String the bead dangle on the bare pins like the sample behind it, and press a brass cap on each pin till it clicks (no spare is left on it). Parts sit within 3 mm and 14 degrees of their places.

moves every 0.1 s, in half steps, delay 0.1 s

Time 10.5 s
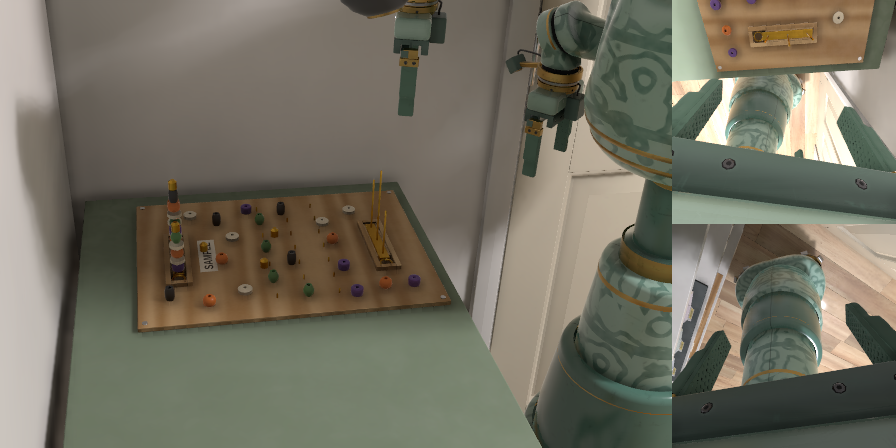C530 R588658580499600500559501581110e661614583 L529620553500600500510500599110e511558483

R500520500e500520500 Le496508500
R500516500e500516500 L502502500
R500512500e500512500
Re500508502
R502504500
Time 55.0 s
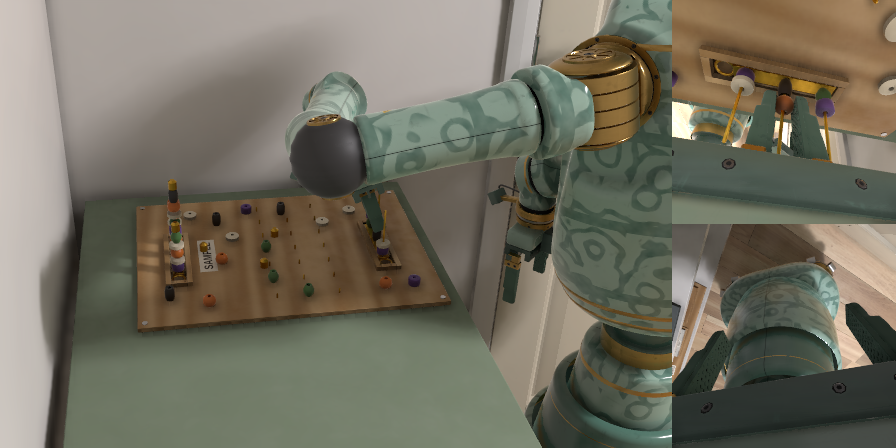C530 R588717580499600500559501581110e661672586 L522674554534594507481499598016e501609479

L500498500500500500512
hold
L502500500
hold
L498498500
L486494498
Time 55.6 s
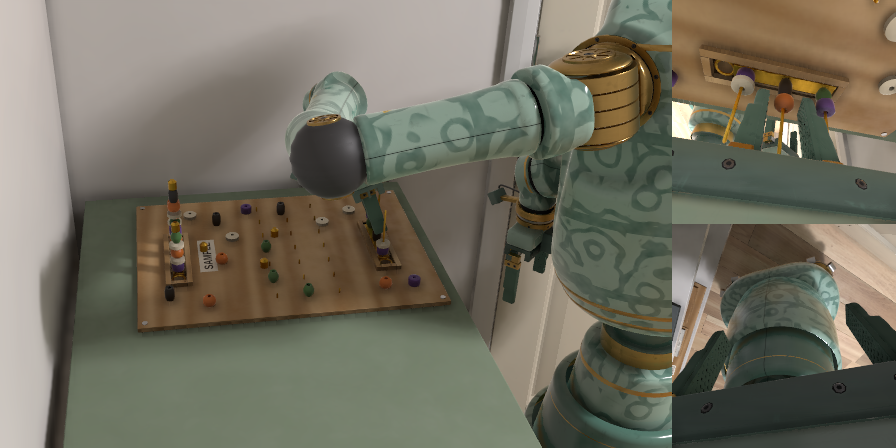C530 R588717580499600500559501581110e661672586 L522674554534594507481499598028e501609479

L476488490
L474480464
L480474438
L498484416
L518498408
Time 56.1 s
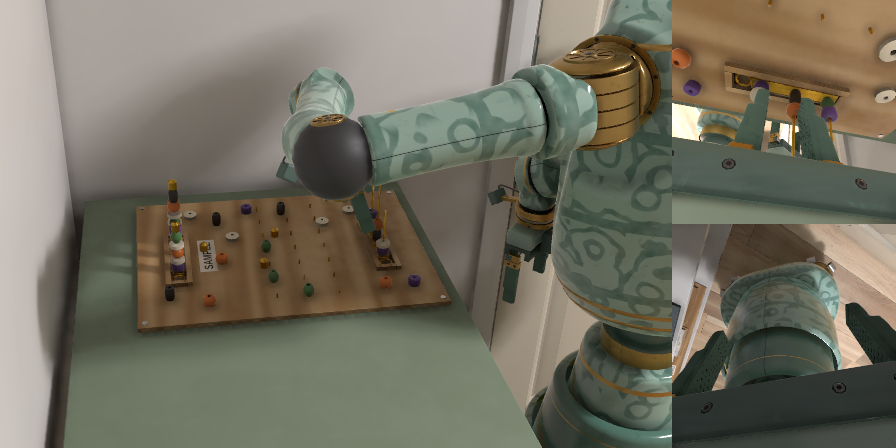C530 R588717580499600500559501581110e661672586 L516669545534594508481499598028e505605467

L530512408
L532518416
L526518438
L518514462
L508508482
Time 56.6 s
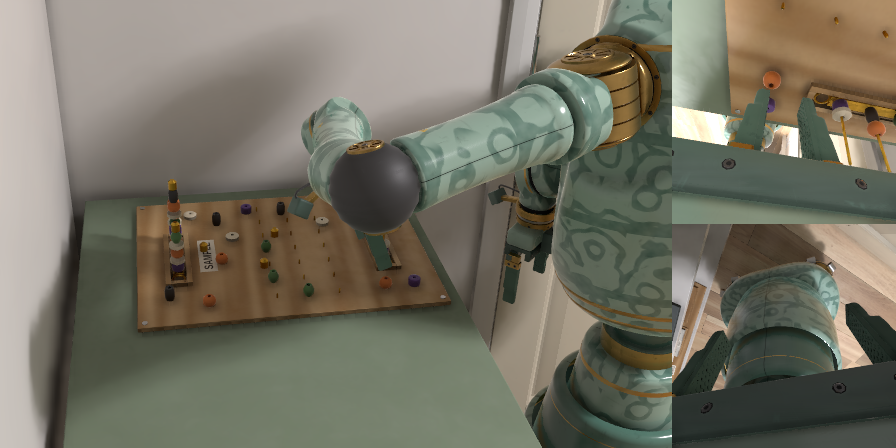C530 R588717580499600500559501581110e661672586 L523673524534594508481499598028e514603450

hold
hold
hold
L502516502
L502532500
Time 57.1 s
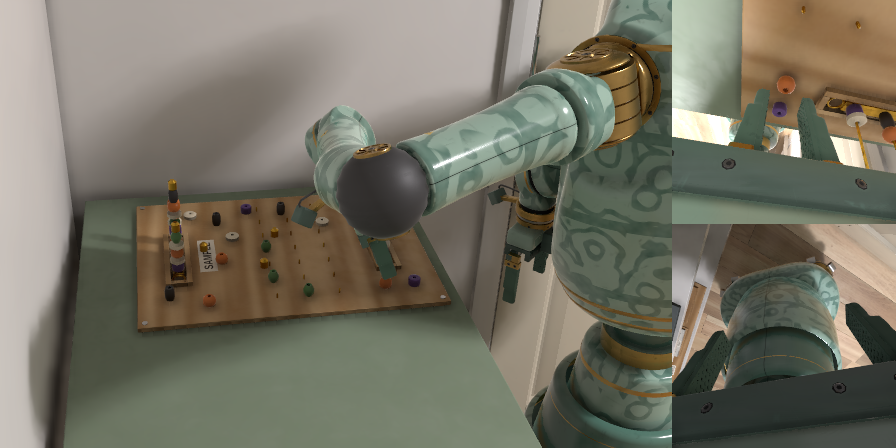C530 R588717580499600500559501581110e661672586 L524675523534594507481499598028e514604450

L500532500
L500524500
L502514500
hold
hold
